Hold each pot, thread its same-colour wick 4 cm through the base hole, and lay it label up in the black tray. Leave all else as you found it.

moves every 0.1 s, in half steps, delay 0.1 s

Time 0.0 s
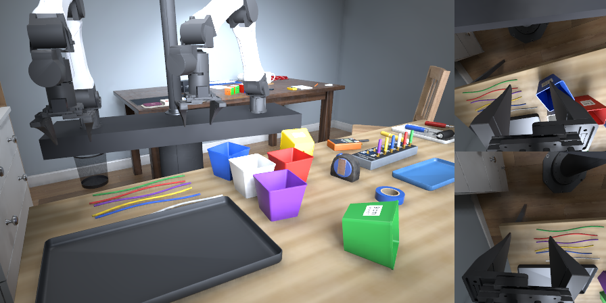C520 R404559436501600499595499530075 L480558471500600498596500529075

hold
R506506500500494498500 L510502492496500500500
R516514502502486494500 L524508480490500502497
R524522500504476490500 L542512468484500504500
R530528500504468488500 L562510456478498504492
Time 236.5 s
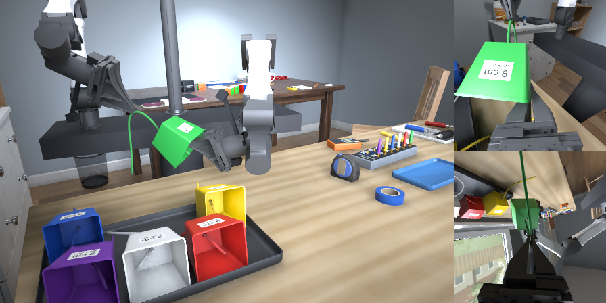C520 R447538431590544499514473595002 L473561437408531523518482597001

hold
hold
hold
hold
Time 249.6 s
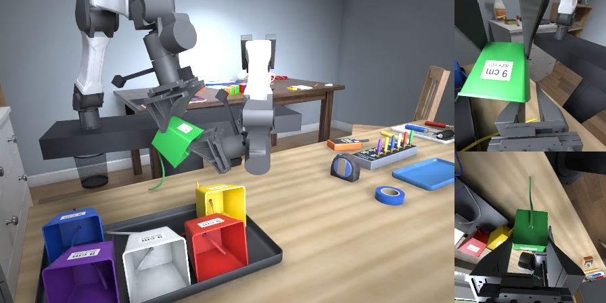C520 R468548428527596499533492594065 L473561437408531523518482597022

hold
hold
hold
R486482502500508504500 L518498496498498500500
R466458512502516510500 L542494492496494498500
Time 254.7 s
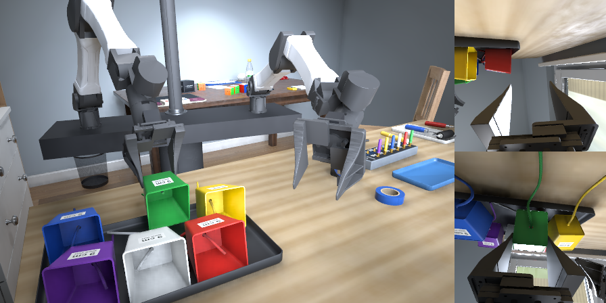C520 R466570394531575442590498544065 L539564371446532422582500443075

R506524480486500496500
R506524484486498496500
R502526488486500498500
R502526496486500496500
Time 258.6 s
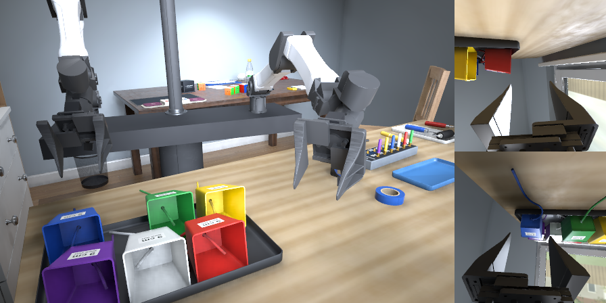C520 R421565401519562424597498523075 L540565371446532422582500443075

R450496526506508500500
R472500518
hold
hold
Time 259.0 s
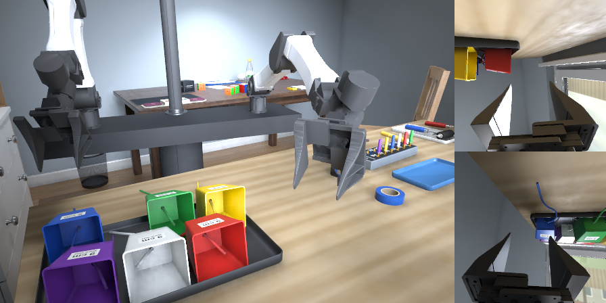C520 R410564404514564425599498517075 L540564371446532422582500443075

hold
R508506494504506500491
R520514476506516500472
R534520458506524500500
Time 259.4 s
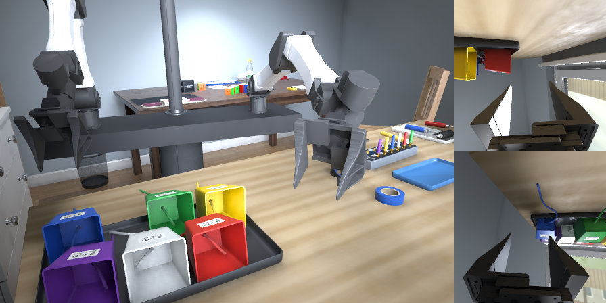C520 R410564404513565425599498516066 L540564371446532422582500443075

R548522448506530500482
R564528444506536500500
R576536442502542502491
R576544450500538504500
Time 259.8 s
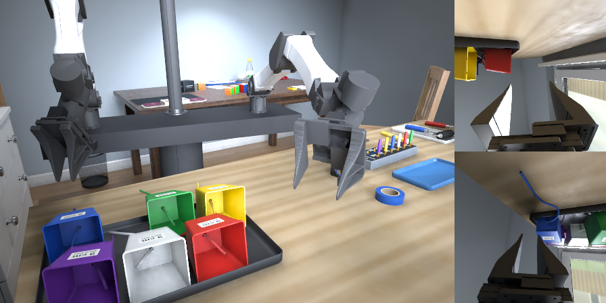C520 R419568394498567426600497495029 L540564371446532422582500443075

R566548460498530504500
R546546474498520502500
R530540486500512502500
R516528494
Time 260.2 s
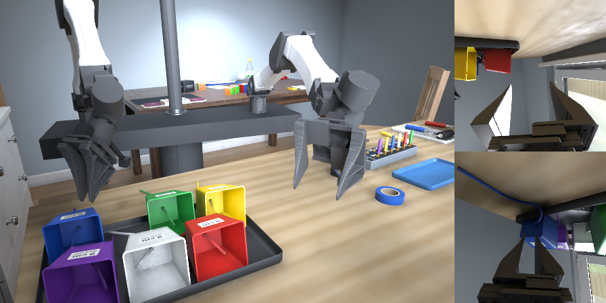C520 R431575385482565426597497474020 L540564371446532422582500443075

hold
R502508500500502502500
hold
R502506498
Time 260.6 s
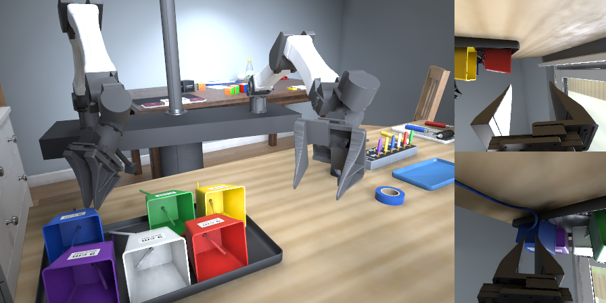C520 R433578385480565426596498472020 L540564371446532422582500443075

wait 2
R500508490
R498512484498500502500
R504518484498498502500
R504522486498496500500
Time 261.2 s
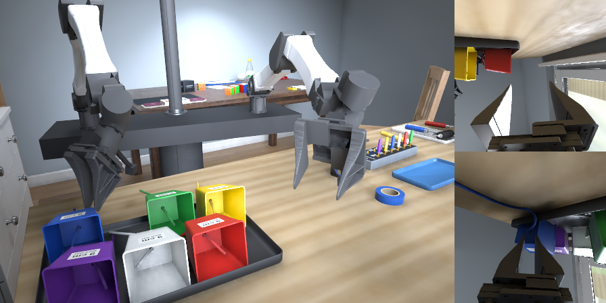C520 R433579384480565426596498472020 L540564371446532422582500443075

R504524486
R504522486
R502520488
R502516488
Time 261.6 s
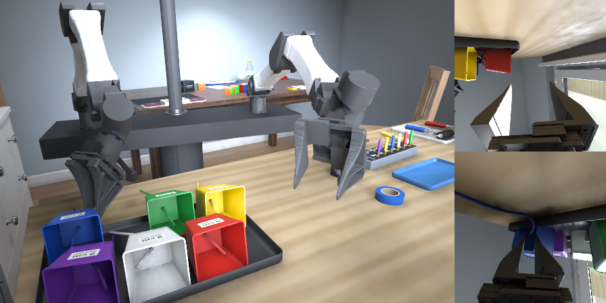C520 R434583382481564426596498474020 L540564370446532422582500443075

hold
hold
hold
R502502490498500500480
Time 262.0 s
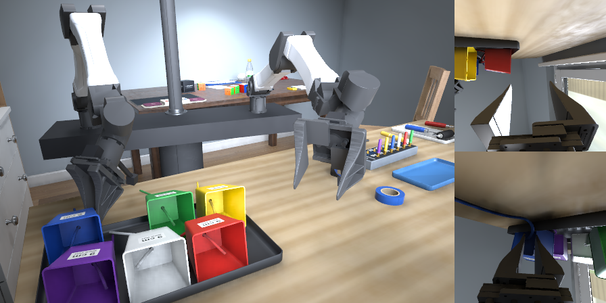C520 R434584382481564426596498474020 L540564370446532422582500443075

hold
hold
hold
hold
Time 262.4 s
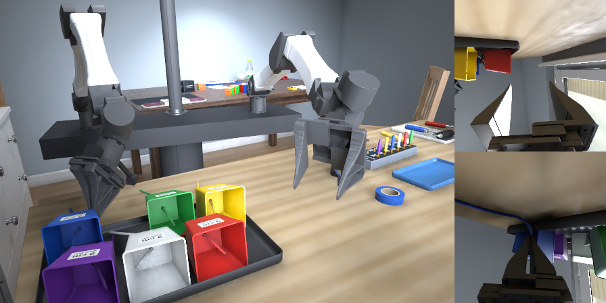C520 R434584382481564426596498474003 L540564370446532422582500443075

R500504492
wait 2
R496496494498492500500
R492490496498486498500
R486492504498480498500
R484490504498474498500
R486482498496470498500
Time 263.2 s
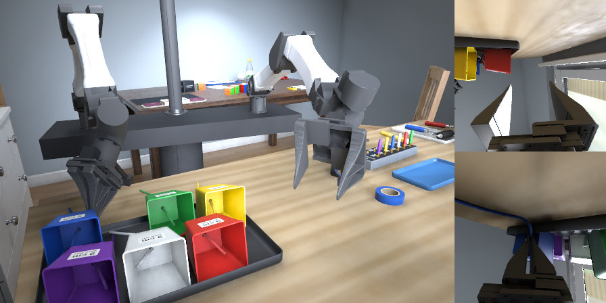C520 R432585383488565425599499483003 L540564370446532422582500443075

R488478492494470498500
R490478492494468498500
R488484494494468498500
R488486492496470498500
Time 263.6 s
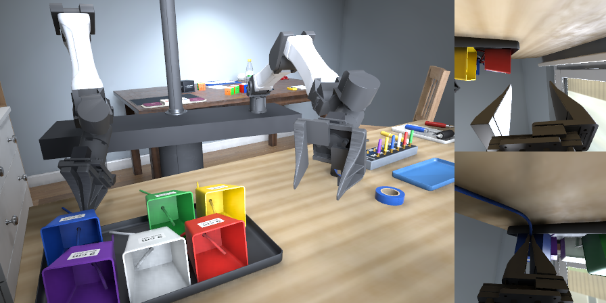C520 R430584382505564424600498504003 L540564370446532422582500443075

R488486492496470500500
R492484490494472500500
R494486490494474500500
R496490486496480498500
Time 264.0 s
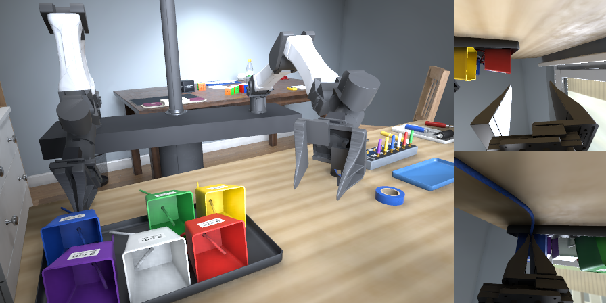C520 R428584381517564425598498521003 L540564370446532422582500443075

R496494484498486498500
R500496484
R502496486496496500500
hold
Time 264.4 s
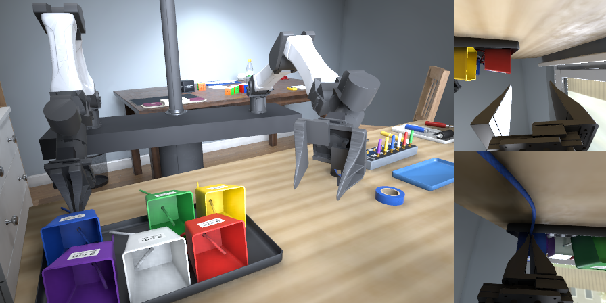C520 R427584380525564427595498530003 L540564370446532422582500443075

hold
hold
R502506494502496500500
R506508492502494502500
R506510490502494502500
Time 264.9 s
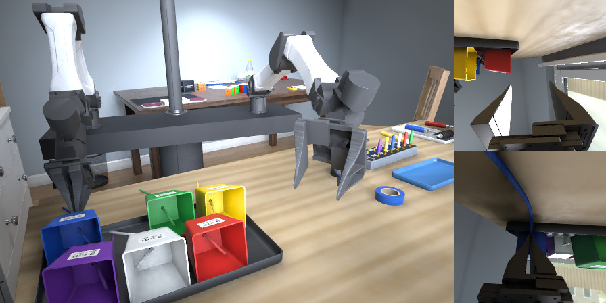C520 R427584380526564427595498532003 L540564370446532422582500443075

R504510488504494502500
R506510490504494500500
R506510490
R502510494502496502500
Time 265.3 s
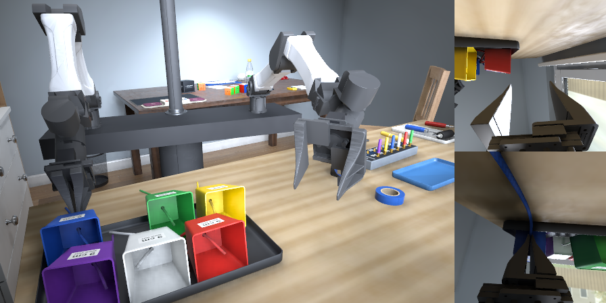C520 R429584378528564428594498534003 L540564370446532422582500443075

R500510498502498502513
hold
hold
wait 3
R494488512502498500500
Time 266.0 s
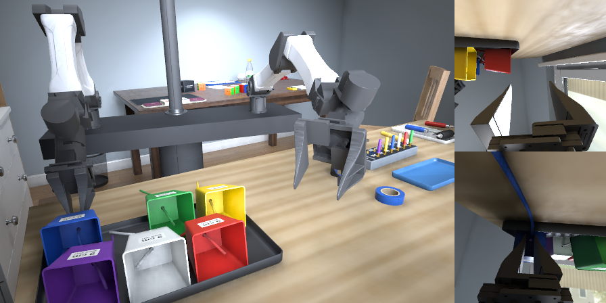C520 R429584377528564428594498535016 L540564370446532422582500443075

R490466524
R480442536
R470424536502502500512
R448410530504506502500
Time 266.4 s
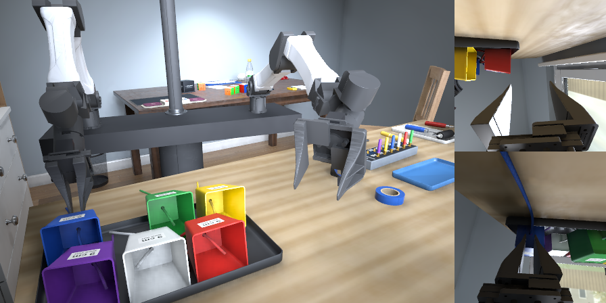C520 R426576382527565429594498534016 L540565370446532422582500443075

R428406526508508502535
R424412524508510502500
R432418524508508500525
R454432518504504500500
